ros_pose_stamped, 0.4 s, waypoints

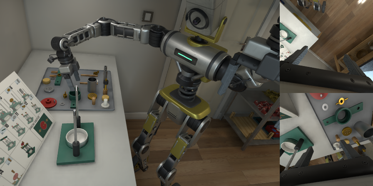R 435 -367 172, -20 19 -96, -68 -73 -1, 84. L 415 342 535, 0 0 -100, 0 100 0, 110. Base. Camera 813 385 739, -62 -53 -57, -72 67 17
right_pose: {position: {x: 0.4349, y: -0.3670, z: 0.1723}, orientation: {x: -0.922, y: 0.363, z: 0.128, w: 0.053}}
right_gripper: {position: 0.0839}
left_pose: {position: {x: 0.4153, y: 0.3421, z: 0.5349}, orientation: {x: -0.001, y: 1.000, z: 0.000, w: 0.000}}
left_gripper: {position: 0.1100}
base: {forward: 0.0000, left: 0.0000, turn_left: 0.000}

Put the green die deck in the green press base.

right_pose: {position: {x: 0.3944, y: -0.4557, z: 0.0678}, orientation: {x: -0.960, y: 0.279, z: -0.001, w: 0.000}}
left_pose: {position: {x: 0.4152, y: 0.3422, z: 0.5349}, orientation: {x: -0.001, y: 1.000, z: 0.000, w: 0.000}}
base: {forward: -0.0002, left: 0.0000, turn_left: 0.000}
